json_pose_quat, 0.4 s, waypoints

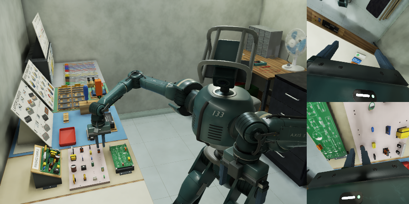R 427 -430 53, -1 1 -100, 96 -29 -1, 19. L 350 366 317, 0 0 -100, 0 100 0, 110. Base. Camera 869 710 865, -51 -75 -43, -83 56 0
{"right": {"position": [0.427, -0.430, 0.053], "rotation": [0.004, -0.804, -0.594, 0.001], "gripper": 0.019}, "left": {"position": [0.350, 0.366, 0.317], "rotation": [0.000, -0.001, 1.000, 0.000], "gripper": 0.110}, "base": [0.000, 0.000, 0.000]}

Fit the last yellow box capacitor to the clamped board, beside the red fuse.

{"right": {"position": [0.476, -0.456, 0.037], "rotation": [-0.001, -0.802, -0.597, -0.001]}}
